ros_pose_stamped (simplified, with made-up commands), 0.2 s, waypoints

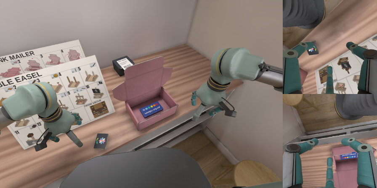R 370 -291 951, 0 1 -100, 34 94 1, 70, tips 0 -43 146, 38 22 146, -38 21 146. L 368 235 892, 0 0 -100, -20 98 0, 97, tips 0 57 146, 49 -28 146, -49 -28 147. Base. Head -8 49. Camera 103 -11 1405, 65 -9 -75, -14 -99 0
right_pose: {position: {x: 0.3696, y: -0.2912, z: 0.9506}, orientation: {x: -0.171, y: -0.985, z: -0.004, w: 0.000}}
right_gripper: {position: 0.0703}
right_thumb: {thumb_x: 0.0000, thumb_y: -0.0429, thumb_z: 0.1463}
right_index: {index_x: 0.0375, index_y: 0.0215, index_z: 0.1464}
right_middle: {middle_x: -0.0376, middle_y: 0.0213, middle_z: 0.1464}
left_pose: {position: {x: 0.3681, y: 0.2349, z: 0.8917}, orientation: {x: -0.099, y: 0.995, z: -0.002, w: 0.001}}
left_gripper: {position: 0.0971}
left_thumb: {thumb_x: 0.0000, thumb_y: 0.0569, thumb_z: 0.1465}
left_index: {index_x: 0.0490, index_y: -0.0282, index_z: 0.1462}
left_middle: {middle_x: -0.0487, middle_y: -0.0282, middle_z: 0.1468}
base: {forward: 0.0000, left: 0.0000, turn_left: 0.000}
head: {pan: -0.139, tilt: 0.849}

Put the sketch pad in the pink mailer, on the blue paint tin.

right_pose: {position: {x: 0.3699, y: -0.2914, z: 0.9503}, orientation: {x: -0.175, y: -0.985, z: -0.006, w: 0.002}}
right_gripper: {position: 0.0709}
right_thumb: {thumb_x: 0.0000, thumb_y: -0.0434, thumb_z: 0.1464}
right_index: {index_x: 0.0373, index_y: 0.0214, index_z: 0.1464}
right_middle: {middle_x: -0.0373, middle_y: 0.0213, middle_z: 0.1464}
left_pose: {position: {x: 0.3513, y: 0.2990, z: 0.8915}, orientation: {x: -0.127, y: 0.992, z: -0.001, w: -0.001}}
left_gripper: {position: 0.0968}
left_thumb: {thumb_x: 0.0000, thumb_y: 0.0569, thumb_z: 0.1464}
left_index: {index_x: 0.0486, index_y: -0.0281, index_z: 0.1463}
left_middle: {middle_x: -0.0487, middle_y: -0.0280, middle_z: 0.1469}
base: {forward: 0.0001, left: 0.0000, turn_left: 0.000}
